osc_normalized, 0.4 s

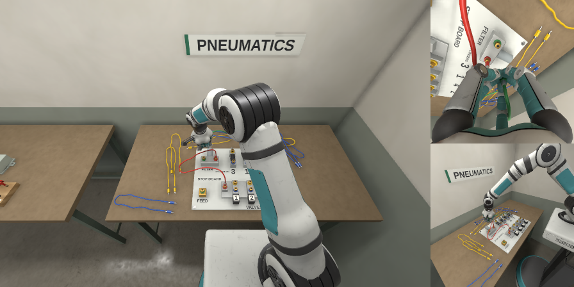R 629 248 192, 22 -7 -97, 91 -33 23, 10, tips 0 -9 143, 9 -3 145, 10 10 144, -10 12 144, -10 -4 145. Base. Camera 19 189 933, 64 0 -77, 0 -100 0

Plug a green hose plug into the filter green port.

[-0.023, 0.069, -0.370, 0.000, 0.000, 0.000, 1.00, 0.000, 0.000, 0.000, 0.000, 0.000, 0.000, 0.000, 0.000, 0.000, 0.000, 0.000, 0.000, 0.000, 0.000, 0.000, 0.000, 0.000, 0.000]
